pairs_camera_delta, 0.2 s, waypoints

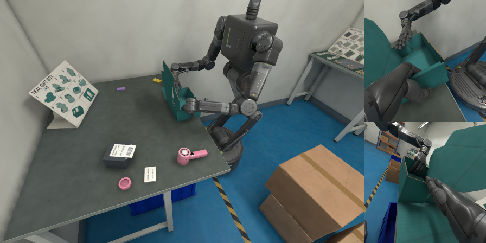R -36 -218 1329, 12 95 30, -11 31 -94, 29, tips 55 104 73, 27 143 97, 5 154 102, -16 149 91, -50 122 83. L 61 -43 1137, 17 63 76, 35 68 -64, 6, tips 16 -36 124, 21 -55 124, 4 -59 124, -12 -61 121, -28 -58 109. Base. Camera 1569, 2 -73 -68

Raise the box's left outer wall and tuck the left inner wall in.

R: position x=+1 y=+4 z=+4 rotation rx=+1.1 ry=+0.7 rz=-0.5 grip=+2 thumb thumb_x=+2 thumb_y=-1 thumb_z=+1 index index_x=+0 index_y=+0 index_z=+0 middle middle_x=+0 middle_y=+0 middle_z=+0 ring ring_x=-2 ring_y=-4 ring_z=+5 little little_x=+0 little_y=+0 little_z=+0 | L: position x=+3 y=+10 z=+11 rotation rx=+0.2 ry=+0.9 rz=-0.9 grip=-6 thumb thumb_x=+0 thumb_y=-10 thumb_z=-3 index index_x=-1 index_y=+4 index_z=-1 middle middle_x=+0 middle_y=-1 middle_z=+0 ring ring_x=+0 ring_y=+0 ring_z=+0 little little_x=+0 little_y=+0 little_z=+0 | base forward=+0 left=+0 turn_left=+0.0
